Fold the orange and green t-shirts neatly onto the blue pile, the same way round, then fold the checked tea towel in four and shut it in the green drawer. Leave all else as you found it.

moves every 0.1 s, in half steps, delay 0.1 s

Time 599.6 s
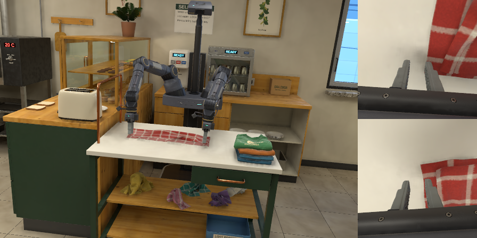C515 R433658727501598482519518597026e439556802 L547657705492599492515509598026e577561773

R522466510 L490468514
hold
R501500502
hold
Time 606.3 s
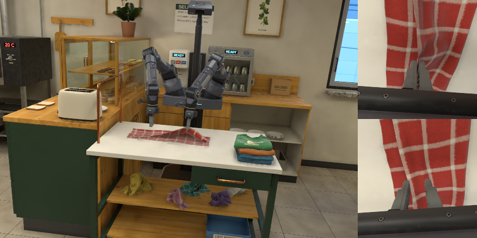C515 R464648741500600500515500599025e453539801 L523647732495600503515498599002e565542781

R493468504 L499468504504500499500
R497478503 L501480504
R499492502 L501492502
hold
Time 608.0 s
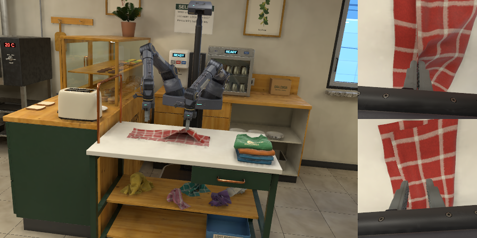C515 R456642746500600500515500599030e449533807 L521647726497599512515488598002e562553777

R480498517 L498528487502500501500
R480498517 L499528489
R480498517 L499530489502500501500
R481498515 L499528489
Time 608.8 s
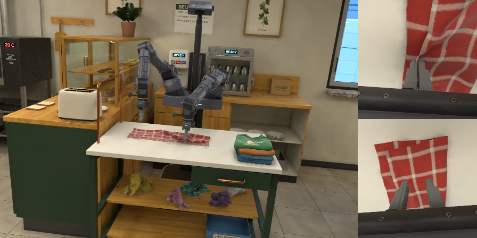C515 R446642752500600500515500599030e444531812 L520661719497599516515484598002e555579776

L504510501
hold
L503498505
hold
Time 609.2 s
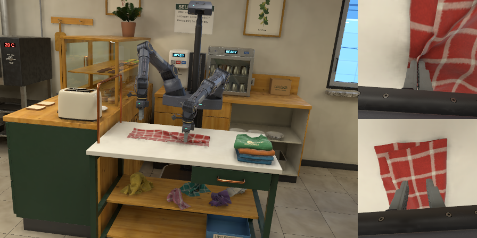C515 R446642753500600500515500599030e444531812 L520664718497599516515485598002e554586777

hold
hold
L502498501496500501510
L502498501489500501513
L501498502485500500500
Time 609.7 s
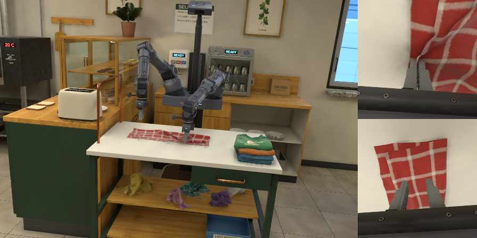C515 R446642752500600500515500599030e444531812 L519664718497599513515487598002e555583777

L502498501485500500520
L501498498485500500500
L503498497487500502500
L506500493487500502500
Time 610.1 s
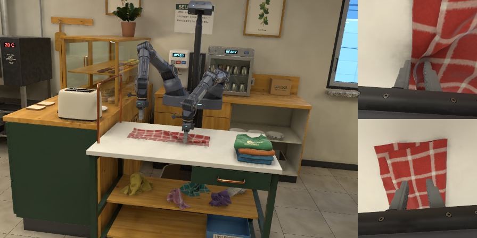C515 R446642753500600500515500599030e444531812 L519664717497600503515498599022e557571776

L510500488487500501500
L510500486489500501500
L513502485489500501500
L520502489493500502500
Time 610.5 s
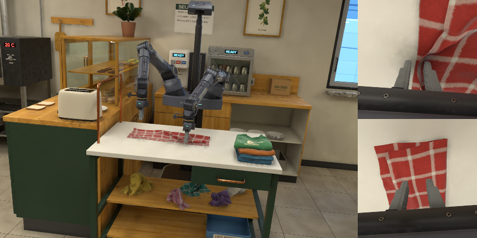C515 R446642753500600500515500599030e444531812 L521664714496600494515506599022e559566776

L524498495
L526498497
L526498497
L527500500
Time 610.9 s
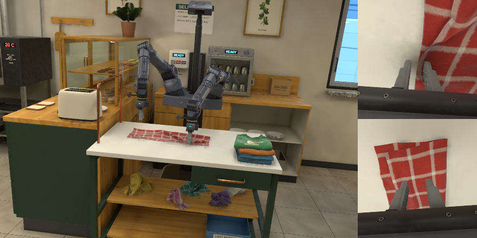C515 R446642752500600500515500599030e444531812 L526665712495600492515509598022e562564775

L528498498
L526498497
L526498497
L528498498
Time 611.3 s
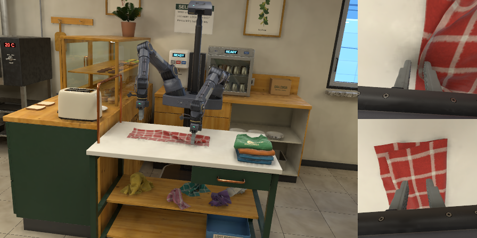C515 R446642753500600500515500599030e444531812 L532665711495600492515509598022e566563774

L528498498
L526498497
L526498497
L528498496
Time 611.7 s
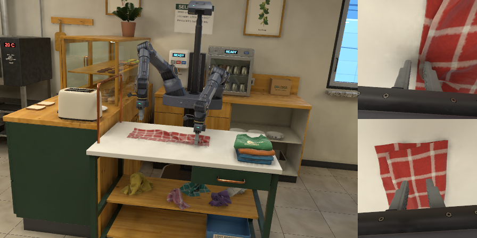C515 R446642753500600500515500599030e444531812 L537665710495600492515509598022e569562774

L528500496
L528500496
L530498496
L530498496
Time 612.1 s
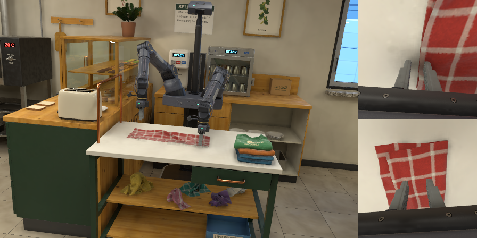C515 R446642752500600500515500599030e444531812 L544665708495600492515508598022e573562773

L528498496
L528498496
L528498496
L530498496
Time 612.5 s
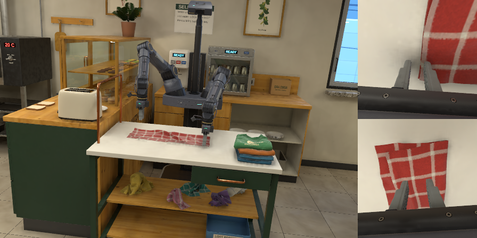C515 R446642752500600500515500599030e444531812 L549665707495600492515509598022e576562772

L530498496
L530498496
L530498496
L528498496
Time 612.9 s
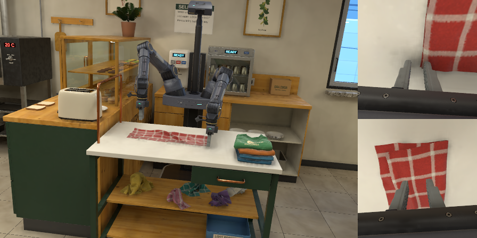C515 R446642752500600500515500599030e444531812 L556665706495600492515508598022e581562772

L526494497
L517474505
L506450514
L498440520
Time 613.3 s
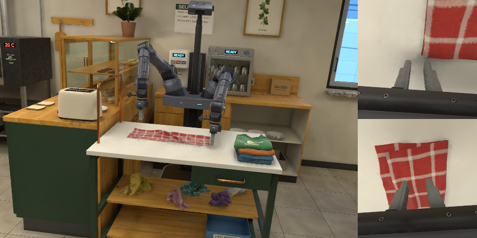C515 R446642752500600500515500599030e444531812 L560661706495600492515509598022e583560772

L498440522
L487446532502500499500
L473450542504500499500
L466454546504500499500e479452521
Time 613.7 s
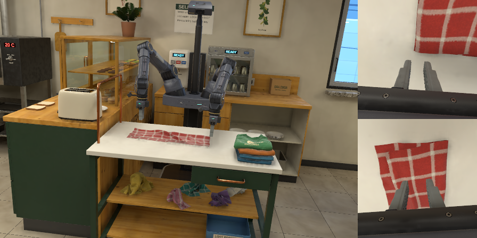C515 R446642752500600500515500599030e444531812 L558649711495600493515508599022e584547776

L469458543504500499500
L482472528
L495490511
hold
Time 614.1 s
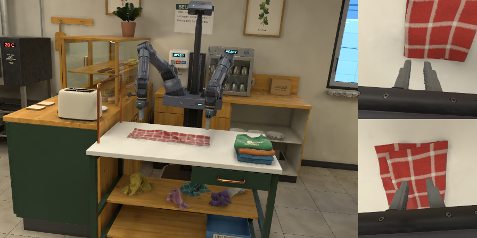C515 R446642753500600500515500599030e444531812 L552642719496600495515506599022e581538780

hold
R531508488
R560518473e525524465
R575522465
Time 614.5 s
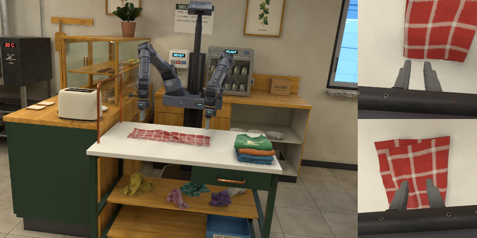C515 R450643750500600500515500599030e445532811 L552642719496600495515505599022e581538780

R572522467
R569520470
R569520470
R570520468
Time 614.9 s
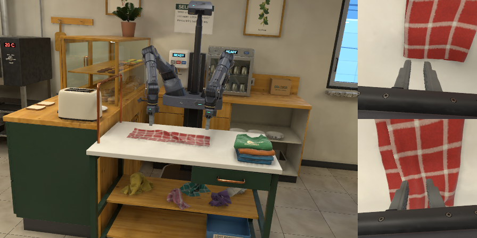C515 R466648743500600500515500599030e453537802 L552642719496600495515505599022e581538780

R568520467
R568522467
R565520471e537540471
R540512482
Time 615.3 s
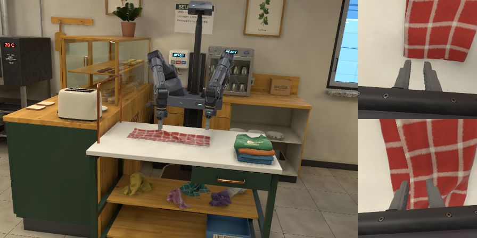C515 R482654734500600500515500599030e465546793 L552642718496600495515505599022e581538780

R512502495
hold
hold
hold
hold
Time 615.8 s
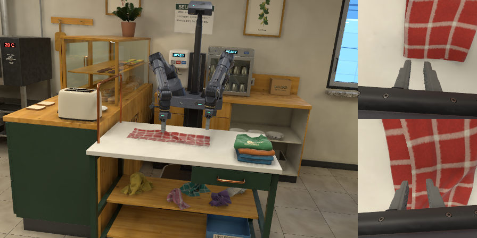C515 R484654733500600500515500599030e466547792 L552642719496600495515505599022e581538780

hold
hold
R499498502
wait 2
R479524502502500499500
R464544502506500500500
R472540502
R491524502
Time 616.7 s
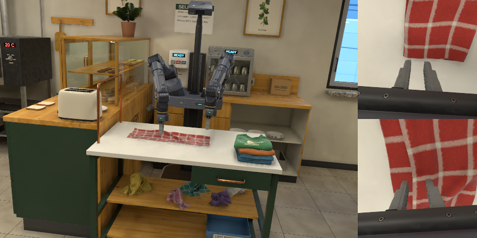C515 R480659733500600502515498599030e464551791 L552642719496600495515505599022e581538780

R499516502
R499514502
R499516502
R501514502500500500496
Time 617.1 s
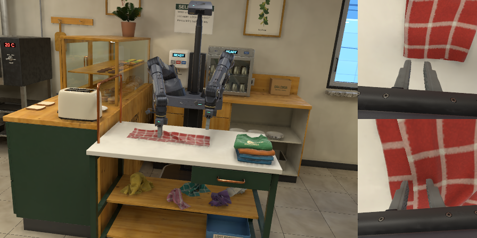C515 R478664733500600503515497599030e464555790 L552642719496600495515505599022e581538780

R501508502
R501500504498500499492
R500498506
R500498506500500500496
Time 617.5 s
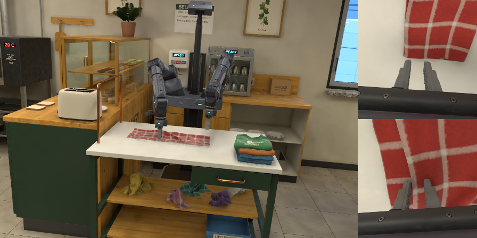C515 R478666733500600502515498599022e464556790 L552642718496600495515505599022e581538780

R500498506
R502498507500500500496
R502498507
R500498506500500500496
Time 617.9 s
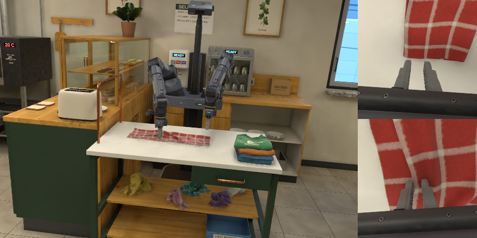C515 R479666735500600502515498599014e463555790 L552642719496600495515505599022e581538780

R500498506
R500498506500500500497
R500500506
R500500506
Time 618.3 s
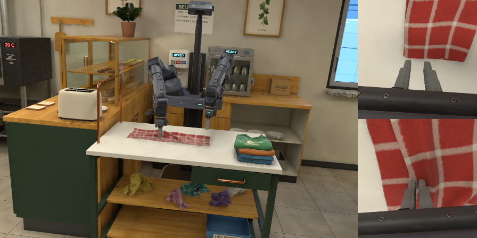C515 R479666735500600503515497599005e463554791 L552642719496600495515505599022e581538780

R502498507
R502498507500500500495
hold
R500498506
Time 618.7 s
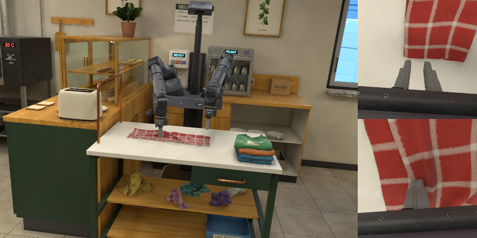C515 R479666736500600503515497599000e463554791 L552642719496600495515505599022e581538780

hold
hold
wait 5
R499500502498500501500
R500500500496500501500
